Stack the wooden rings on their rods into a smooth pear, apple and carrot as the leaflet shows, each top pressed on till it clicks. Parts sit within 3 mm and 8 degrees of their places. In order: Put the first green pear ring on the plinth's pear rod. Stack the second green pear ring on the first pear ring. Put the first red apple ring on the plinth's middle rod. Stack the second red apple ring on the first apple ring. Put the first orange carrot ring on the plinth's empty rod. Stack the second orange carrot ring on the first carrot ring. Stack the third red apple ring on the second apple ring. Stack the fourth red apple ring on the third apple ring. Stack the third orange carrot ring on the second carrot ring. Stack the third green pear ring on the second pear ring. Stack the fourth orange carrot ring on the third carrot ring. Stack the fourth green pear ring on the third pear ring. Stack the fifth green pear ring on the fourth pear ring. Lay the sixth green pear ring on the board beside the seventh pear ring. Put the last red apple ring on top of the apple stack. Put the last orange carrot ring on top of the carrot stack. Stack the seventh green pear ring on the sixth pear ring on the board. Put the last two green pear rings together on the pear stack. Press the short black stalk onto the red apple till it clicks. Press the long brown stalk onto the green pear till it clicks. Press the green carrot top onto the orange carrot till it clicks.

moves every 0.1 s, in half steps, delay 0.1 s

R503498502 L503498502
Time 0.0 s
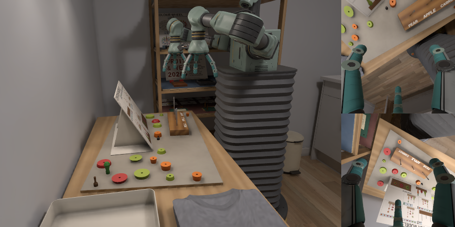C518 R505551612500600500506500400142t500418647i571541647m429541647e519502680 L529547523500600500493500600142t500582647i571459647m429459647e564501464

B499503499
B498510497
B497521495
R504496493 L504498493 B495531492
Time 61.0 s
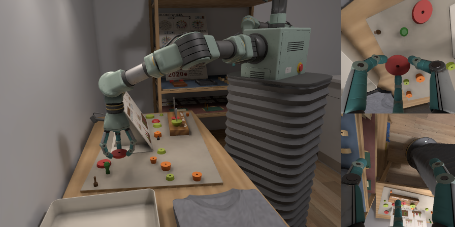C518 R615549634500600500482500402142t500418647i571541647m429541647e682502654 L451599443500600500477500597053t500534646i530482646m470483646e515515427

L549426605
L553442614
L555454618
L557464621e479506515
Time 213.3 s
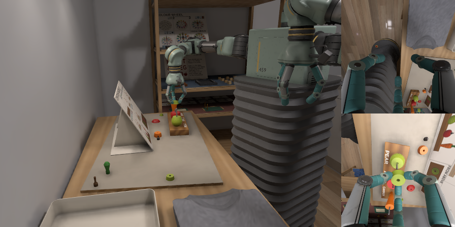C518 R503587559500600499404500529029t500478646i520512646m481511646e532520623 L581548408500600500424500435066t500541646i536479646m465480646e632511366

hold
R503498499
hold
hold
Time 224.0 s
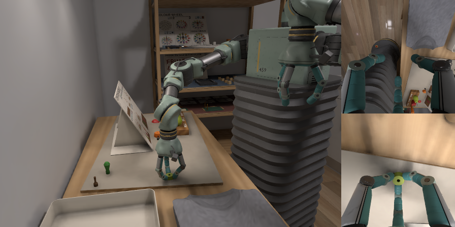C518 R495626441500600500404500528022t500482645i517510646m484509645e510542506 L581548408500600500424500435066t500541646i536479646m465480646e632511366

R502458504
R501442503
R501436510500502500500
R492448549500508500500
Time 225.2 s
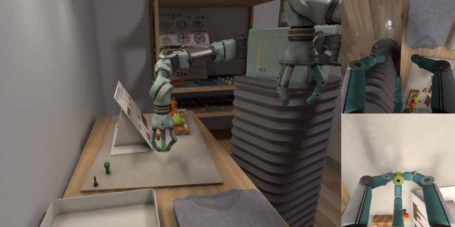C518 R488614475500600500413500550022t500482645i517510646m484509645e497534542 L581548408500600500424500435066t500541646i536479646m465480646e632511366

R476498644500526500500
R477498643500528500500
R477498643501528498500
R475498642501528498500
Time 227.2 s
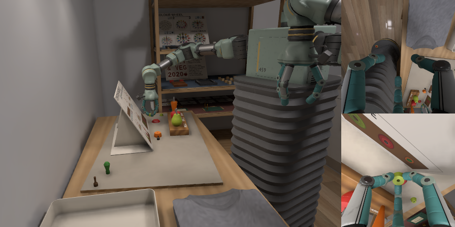C518 R466614592500600500474500597022t500482645i517510646m484509645e526526617 L581548408500600500424500435066t500541646i536479646m465480646e632511366

R478504636500526500500
R481512617502522501500
R484522591502518501500
R491536553502512501500
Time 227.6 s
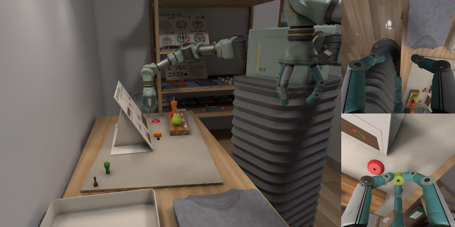C518 R462615615501600499489501599022t500482645i517510646m484509645e527527618 L581548408500600500424500435066t500541646i536479646m465480646e632511366

R498548527
R502546508
R503536502
R503524499
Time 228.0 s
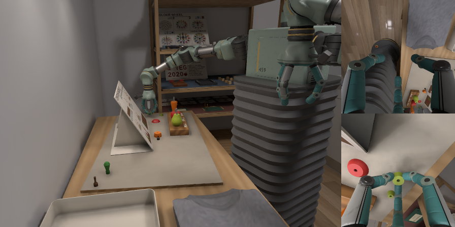C518 R461623622501600500494500600022t500482645i517510646m484509645e524532615 L581548408500600500424500435066t500541646i536479646m465480646e632511366

R503512499t500516492i480488488m520488488
R503506499t500505498i493496497m507496497
Rt500499500i501500500m499500500
Rt500498500i502501500m498501500
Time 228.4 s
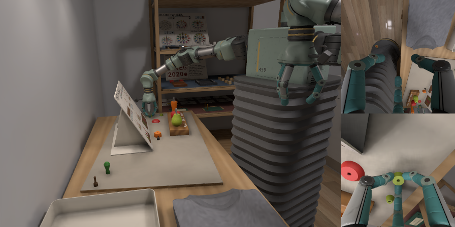C518 R461626622500600500494500600022t500481646i517510646m483510646e523533613 L581548408500600500424500435066t500541646i536479646m465480646e632511366

Rt500497500i502502500m498501500
Rt500496500i503502500m497502500
Rt500494500i505503500m495503500
Ri506503500
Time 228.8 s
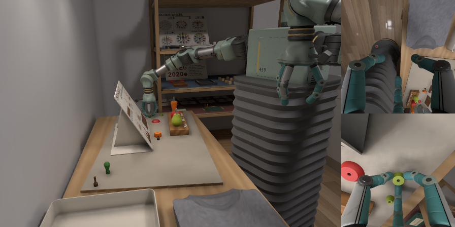C518 R461626622500600500494500600028t500478646i519511646m481511646e522534613 L581548408500600500424500435066t500541646i536479646m465480646e632511366

Rt500495501i506503501m497502501
hold
Ri503502501
hold
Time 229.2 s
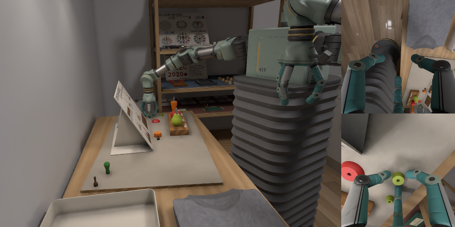C518 R461626622500600500494500600040t500472647i525515646m477513647e523534613 L581548408500600500424500435066t500541646i536479646m465480646e632511366

Ri502501501m499501501
hold
Ri501500501m498501500
Rm498501500
Rt500501500
R503492499i500500501
R503484499m500499500
R503466499
R503446499i499499499m501500500
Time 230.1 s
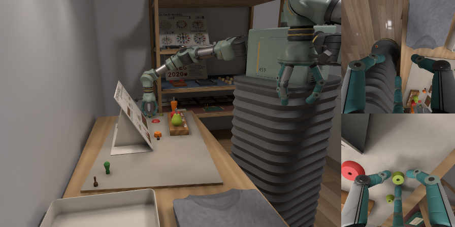C518 R461625622500600500494500600041t500473647i525515648m475514647e523533613 L581548408500600500424500435066t500541646i536479646m465480646e632511366

R503444499
R503460499i499499499
hold
R503492499
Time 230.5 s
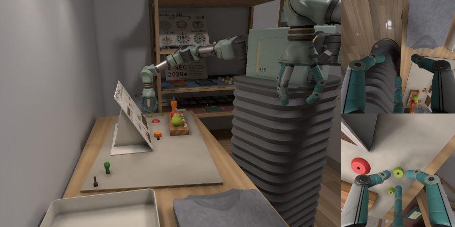C518 R461618622500600500494500600039t500473647i524514647m476514647e525529616 L581548408500600500424500435066t500541646i536479646m465480646e632511366

hold
hold
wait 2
R504494498
R505494496
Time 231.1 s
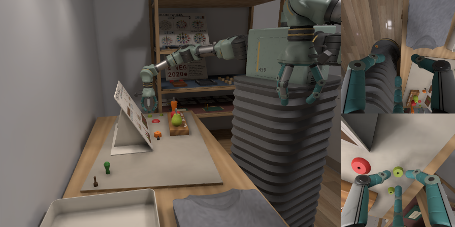C518 R461618622500600500494500600039t500473647i524514647m476514647e525529616 L581548408500600500424500435066t500541646i536479646m465480646e632511366

hold
R503496495
hold
hold
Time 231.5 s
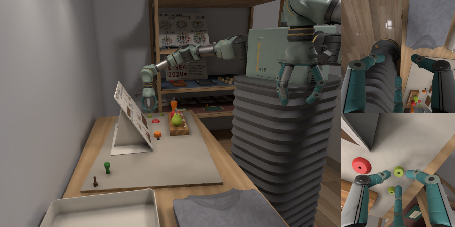C518 R461617621500600500494500600039t500473647i524514647m476514647e525529617 L581548408500600500424500435066t500541646i536479646m465480646e632511366

hold
R503496499
Rt500495502i503502502m496502502
Rt500480505i516510505m483509505
Rt500461504i533519504m466519504
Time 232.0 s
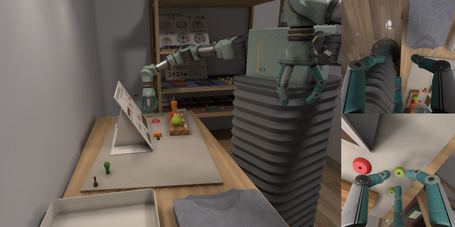C518 R461617621500600500494500600043t500470648i526514648m475515648e525529617 L581548408500600500424500435066t500541646i536479646m465480646e632511366

Rt500454499i541524499m459523499
Rt500466496i533519495m467519495
Rt500479495
hold
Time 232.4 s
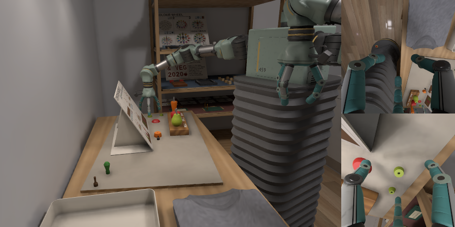C518 R461617621500600500494500600138t500423649i566538649m433538649e525529617 L581548408500600500424500435066t500541646i536479646m465480646e632511366

hold
R505474496t500502500i499500500m501500500
R508450491t500512500i491495500m508495500
R517424473499502502500t500513500i490494500m510494500
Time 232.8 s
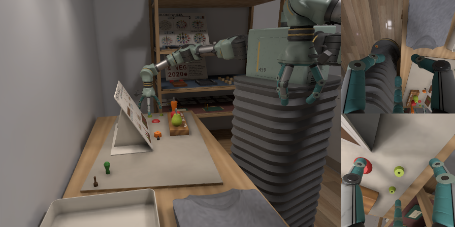C518 R461616621500600500494500600142t500419647i570540647m430541647e525529617 L581548408500600500424500435066t500541646i536479646m465480646e632511366

R527414451t500511499i491495499m509495499
R541432424t500507499i491495499m509495499
R550462406t500506500i490494500m509495500
R551508400t500505500i490494500m510494500
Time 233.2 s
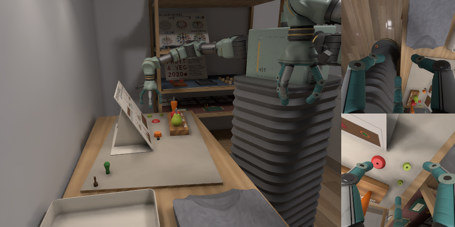C518 R465604612499600500495500600117t500433647i557533646m443533647e532523622 L581548408500600500424500435066t500541646i536479646m465480646e632511366

R546542409t500506500i489494500m511494500
R535564435498502499500t500507500i490494500m510494500
R521566461t500508500i490494500m510494500
R510546483t500508500i490494497m510494498
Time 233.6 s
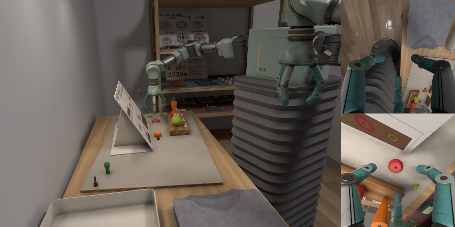C518 R472611599500600500495500600093t500440647i545526647m454526647e533524623 L581548408500600500424500435066t500541646i536479646m465480646e632511366

R506522494t500508500i490494493m510494494
R504504500500500500500t500508500i490494490m510494491
Rt500509500i495497494m508495491
R503496499t500512494i496498494m504498494
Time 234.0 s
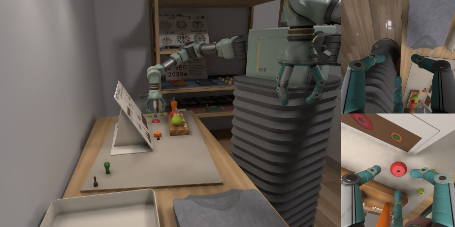C518 R473616598500600500496500600067t500450647i532518639m467519640e531525622 L581548408500600500424500435066t500541646i536479646m465480646e632511366

Rt500512491i497498495m504498494
Rt500511488
Rt500509494i496498498m504497497
R501498498t500511499i488493494m512493494
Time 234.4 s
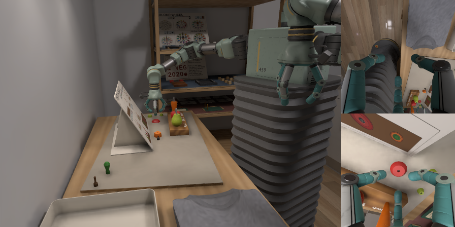C518 R473616598500600500496500600050t500465637i528516633m472516633e531525622 L581548408500600500424500435066t500541646i536479646m465480646e632511366

Rt500499502i500501500m499500500
Rt500499497i503502501m497502501
hold
hold
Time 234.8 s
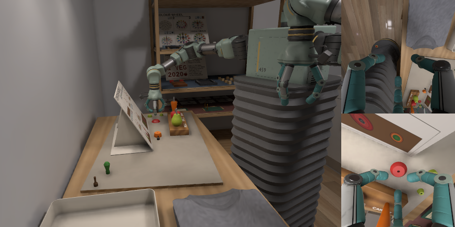C518 R473616597500600500496500600045t500468635i526515633m474515632e531525622 L581548408500600500424500435066t500541646i536479646m465480646e632511366

Ri501500500
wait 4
R502522501
R501544503
R502558501e471516478
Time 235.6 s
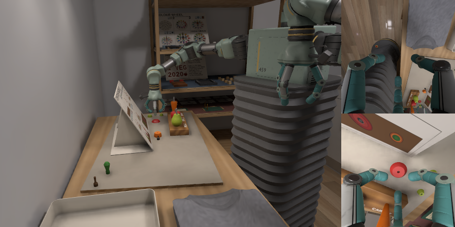C518 R472618598500600500496500600048t500468633i528516633m472516633e531525622 L581548408500600500424500435066t500541646i536479646m465480646e632511366

R502556501
R500546500
R502540501
R503538499
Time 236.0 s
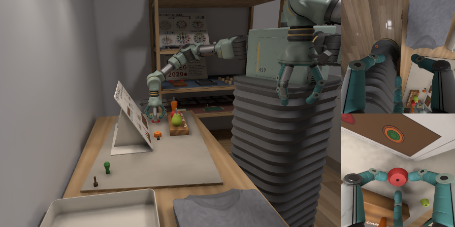C518 R472627598500600500496500600048t500468633i528516633m472516633e527528619 L581548408500600500424500435066t500541646i536479646m465480646e632511366

R503538499
R503530499
R504528500
Rt500504500i493496499m507496499
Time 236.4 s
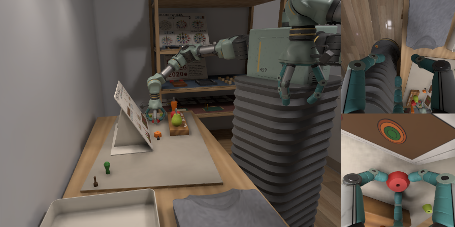C518 R472630598499600500496500600048t500469632i528516631m472517631e526530617 L582548408500600500424500435066t500541646i536479646m465480646e632511366

Rt500509498i487492495m513492496
Rt500512496i483489492m518489493
Rm517490493
Ri484490493
R503524502
